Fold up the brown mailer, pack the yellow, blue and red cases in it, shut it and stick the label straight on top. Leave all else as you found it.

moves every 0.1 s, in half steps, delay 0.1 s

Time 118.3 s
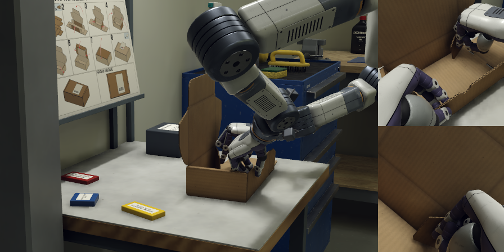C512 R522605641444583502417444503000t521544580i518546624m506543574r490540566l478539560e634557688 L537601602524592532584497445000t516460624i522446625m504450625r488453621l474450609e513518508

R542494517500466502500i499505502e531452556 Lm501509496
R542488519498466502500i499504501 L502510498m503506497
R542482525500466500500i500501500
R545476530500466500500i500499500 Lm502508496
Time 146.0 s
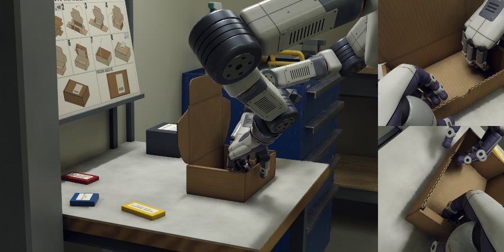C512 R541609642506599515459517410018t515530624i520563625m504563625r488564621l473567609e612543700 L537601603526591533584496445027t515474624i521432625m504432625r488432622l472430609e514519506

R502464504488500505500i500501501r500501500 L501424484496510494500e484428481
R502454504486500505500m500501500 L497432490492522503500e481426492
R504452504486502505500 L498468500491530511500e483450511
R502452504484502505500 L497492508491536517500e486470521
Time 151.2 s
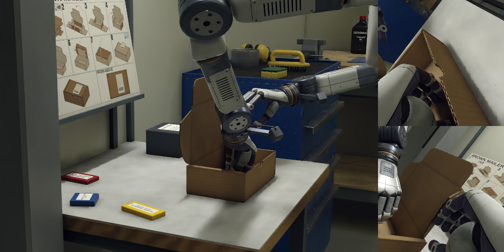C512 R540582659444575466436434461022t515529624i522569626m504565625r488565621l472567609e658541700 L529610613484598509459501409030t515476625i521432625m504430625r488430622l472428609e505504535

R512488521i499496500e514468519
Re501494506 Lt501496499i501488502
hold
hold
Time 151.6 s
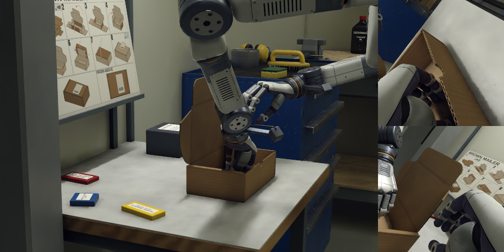C512 R542580662444576467434435461021t515529624i521565626m504565625r488565621l472567609e660537703 L529610613484598509458501409030t515476625i521432625m504430625r488430622l472428609e505504535

R498502504 Li501488501
Lt501498500i501487502
Re507512487
Re510526475 Li501487502
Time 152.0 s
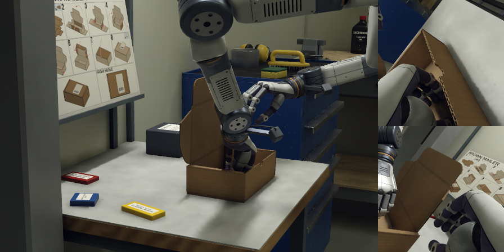C512 R542580662444576467434435461021t515529624i521565626m504565625r488565621l472567609e660537703 L529610613484598509458502409029t515475624i521431625m504430625r488430622l472428609e505504535

Re513536465 Lt502499500
Re513540461 Li501486502
Re512544455 Lt502500500
Re512550447
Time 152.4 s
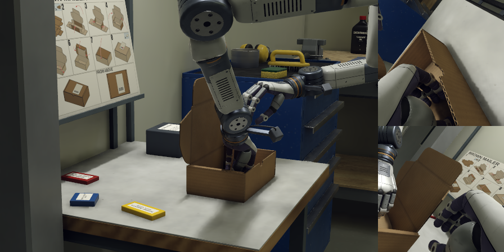C512 R542580662444576467434435461021t515529624i521565626m504565625r488565621l472567609e662543697 L529610613484598509458502409029t515475624i521431625m504430625r488430622l472428609e505504535

Re507554439 Li501485502
R490486501495506492500t500492501i500508500m500508501r500508500l500508500e499530466 Lt502500500
R478454496487514483500e488484523 Lt502501500
R467426493480518476500t500493500e474444572
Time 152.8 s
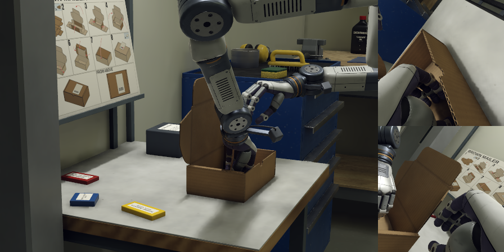C512 R541577661447578467430437466031t515524625i521570626m504570626r488571621l472573609e663550689 L529610613484598510458502409029t515475624i521431625m504430625r488430622l472428609e505504535

R467418489476520474500m500502500e466448569 Li501484502
R467418489476520474500e463476539
R467418487474522474500 Lt502501501
R465414489474524474500 Li502483502
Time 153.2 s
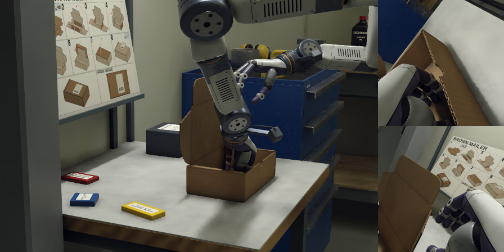C512 R536563659454580462418445482036t515521624i521573626m504572626r488573621l473575609e658544698 L529611613484598510458502409029t515475624i521432625m504430625r488430622l472428609e505504534

R463416491474524472500 Lt502502501
R461420485476524474500
R455434468478528476500 Li501483502
R449452444480530478500 Lt502503501i501482502
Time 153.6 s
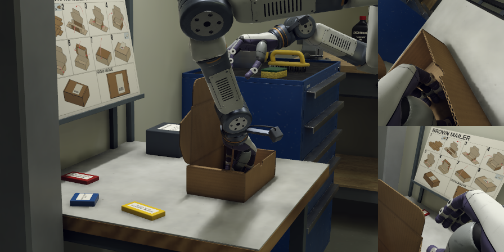C512 R530546655462581455409459504036t515521624i521573626m504572626r488573621l473575609e646549697 L529610613484598509458502409029t515475624i521431625m504430625r488430622l472428609e505504535

R444468426482534479500
R439476415482536481500
R436480411485538483500 Lt502504501i501481502
R445482422489532487500
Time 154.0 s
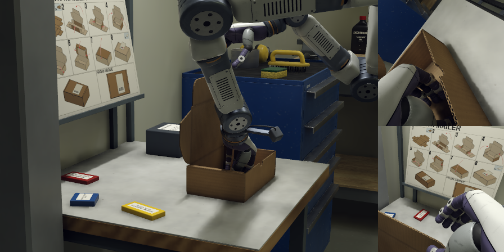C512 R518539638462580454409475533036t515521624i521573626m504572626r488573621l473575609e616560681 L529610613484598509458502409029t515475624i521431625m504430625r488430622l472428609e505504535

R466490455493520493500
R487498485498508496500 Lt502505501
hold
Lt502506500i501481501
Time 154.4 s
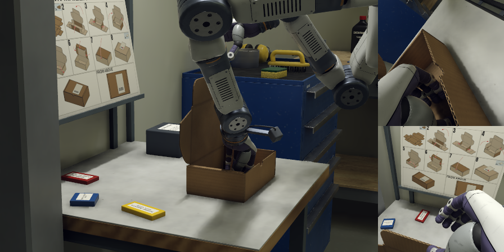C512 R514537632461580456411479541036t515521624i521573626m504572626r488573621l473575609e607562674 L529610613484598510458502409029t515474624i521431625m504430625r488430622l472428609e505504535

R496504504 Lt502506500
Li501480501
R494514502498500498500t500501500i500498499m500499499r500495500l500495500
R490538503498500494500t501510499i500493499m500496499 Lt501505501i501485502
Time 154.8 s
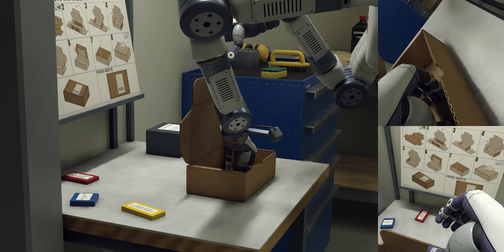C512 R514538632461580455411479541036t515521624i521573626m504572626r488573621l473575609e607562675 L529610613484598510458502409032t515477624i521429625m504430625r488430622l472428609e505504535

R488564505497500492500t500503500i500497500m500498500 Lt500498500i500499501m500501500
R490576505t501511498i500494499m500497499 Lt500492499i500504499m500502499
R494568502t500499500i500499500m500498500 Lt501489498i500506499m500503499
R496540502t500505499i500496499 Lt501488498
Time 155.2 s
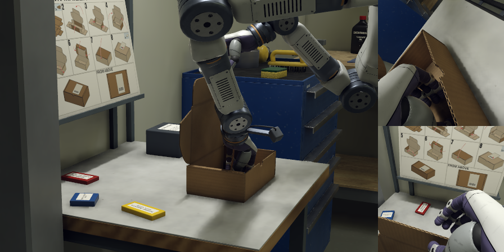C512 R513549632464581454410483541024t515529623i521567625m504569625r488568621l473570609e612564673 L529611613484598509458502409032t515477624i520429625m504432625r488430622l472428609e505504534

R496516502t499496502i500501501
Rt500503500i500498500 Lt500496499
Rt500498501i500500501m500498500r500498500l500498500 Lt500502501m500499501
Rt500504500i500495500m500496500r500496500l500495500 Lt500504501i501501501
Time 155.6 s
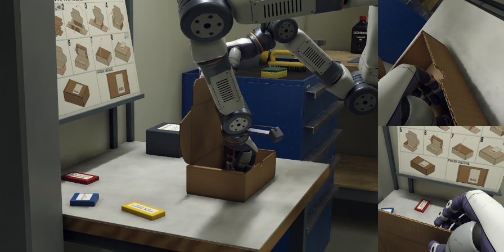C512 R513552632463581454411483541023t515529624i521565625m504568625r488568621l473570609e615565673 L530611614484598510458503409019t516466622i520432624m504433624r488430622l472428609e505505535

Rr500496500 Lt499510502i501498501m500497500
Ri500494500m500496500r500496500l500495500 Lt499511502i501497501m500498500
Rt500503500i500495500m500496500r500496500l500495500 Lt499512502i501497502
Rt500503500i500495500m500496500r500496500l500495500 Lt500512502
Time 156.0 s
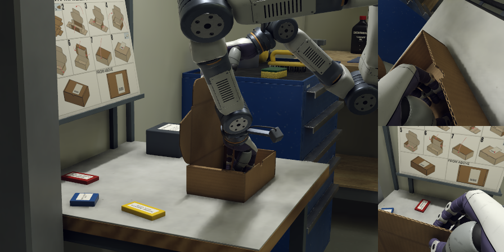C512 R513552632463581454411483541015t515532624i521560626m504563625r488563621l473564609e615565673 L530611614484598510458503409024t515470623i520431624m504431625r488430622l472428609e505505535

Rt500503500i500494500m500496500r500496500l500495500 Lt500513502i502497502
Rt500504500i500495500m500496500r500496500l500495500 Lt500511502
Rt500504500i500494500m500496500r500496500l500495500 Li502496501
Rt500504500m500496500r500496500l500495500
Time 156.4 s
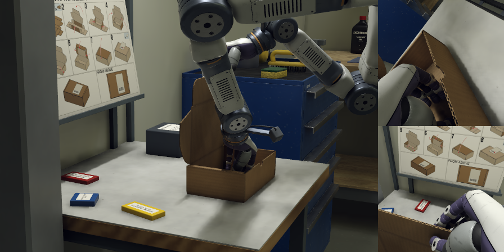C512 R513552632463581454411483541005t515536624i521554626m504558625r488558621l473558609e615565673 L529610614484598510458502409030t515476624i521432625m504430625r488430622l472428609e505504535

Rt499500500m500496500r500496500l500496500 Lt501509501
Rt500499500i500498499m500496500r500496500 Li501495501
Rm500495500r500496500
Rt501510497i500493497m500499499r500493500l500495500 Li501495502
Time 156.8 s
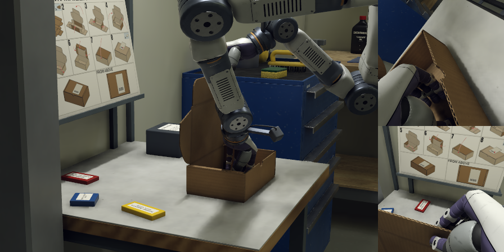C512 R513552632463581454411483541002t515535625i521552626m504553625r488553621l473553609e615565673 L529610614484598509458502409030t515476624i521431625m504430625r488430622l472428609e505504535

Rt502522492i499487495m500498498
Rt503531485i498482492m500496496 Li501494502
Rt503530486i498481492m500495497r501495498
Rr501494497l501498499 Lt501505501
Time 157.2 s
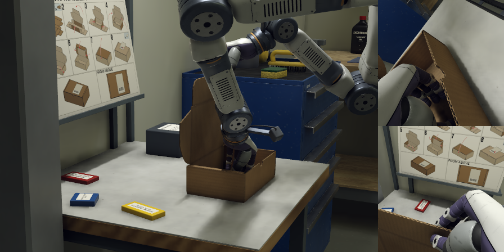C512 R513552632464581454411483541000t516539624i522551626m504551623r487550622l472550610e615565673 L529610614484598510458502409033t515479625i521431625m504430625r488430622l472428609e505504535

Ri497481491 Li501493501
Lt501504501
hold
Lt501504501
hold
Lt502503501
R494502502
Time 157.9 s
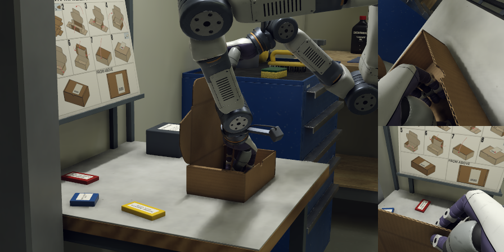C512 R513552632463581454410483541000t515538624i521551626m504551623r487549622l472549609e615565673 L529610613484598509458502409033t515478625i521430625m504430625r488430622l472428609e505504535

Li501493501
hold
Lt502503500
Rm500497499 Lt502503500
hold
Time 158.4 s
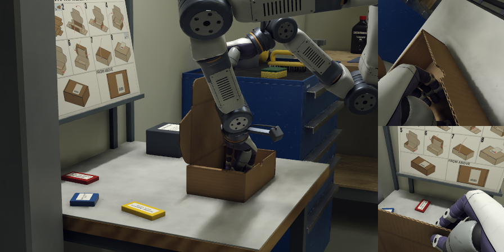C512 R513552632463581454410483541000t515538624i521551626m504551623r487549622l472549609e615565673 L529610613484598509458501409032t515477625i521430625m504430625r488430622l472428609e505504535

R500504500505500510500 Lt502502500
R504508498510500523500 Li501494502
R508510495515500533500
R510512495517500535500 Lt502501501
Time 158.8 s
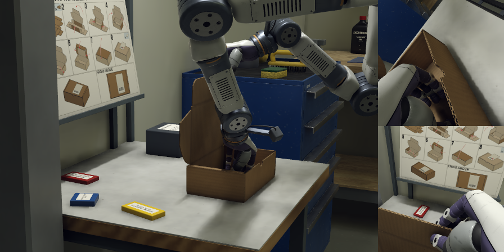C512 R514552632453578459413469540000t516539624i521552626m504551624r487548622l472549609e622567672 L529610613484598510458502409033t515478624i521430625m504430625r488430622l472428609e505504535

R510514495517500537500
R508516495517500537500
R508518495517502537500 Lt503500500
R506520496517502535500t501527487i498478490r501495498
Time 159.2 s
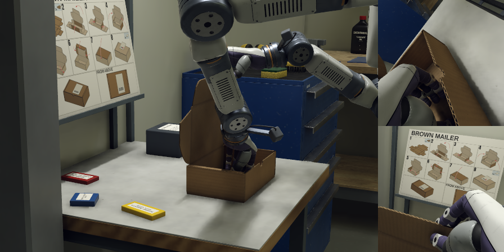C512 R516553631435568467424445535000t517540624i521553626m504551624r487548621l473548609e635569667 L529610613484598510458502409032t515477625i521430626m504430625r488430622l472428609e505504535

R498522498517502535500
R488526503517500535500
R483528507517500537500 Lt503499500
R481530508517500535500
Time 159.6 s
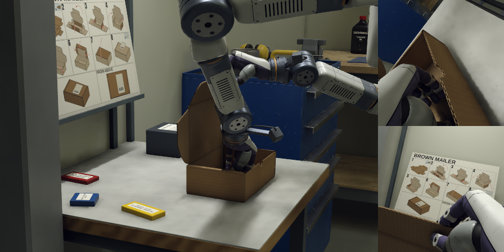C512 R515554631422556473437427528000t516540623i520553626m504551624r487547622l473548609e642571661 L529610613484598510458502409032t515477624i521430626m504430625r488430622l472428609e505504534

R481532508517502535500
R481534508515502535500t500526488m501496498r502494497
R483538507515502535500
R483540507515500535500 Lt503498501
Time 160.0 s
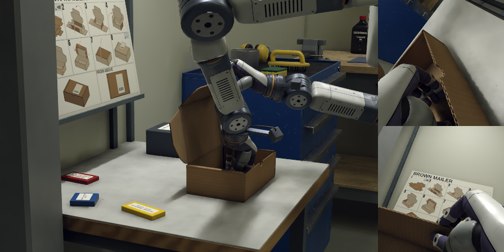C512 R512557633409536479460410518000t516540623i520552626m505551624r488548622l472549609e645574644 L529610613484598510458503409032t515477624i521430626m504430625r488430622l472428609e505504534

R485542507517500535500
R483542507515500535500
R479546508515502533500 Lt503499500i502495500
R471548512513502531500t500523490i499482492m500496498r501494497e442502483
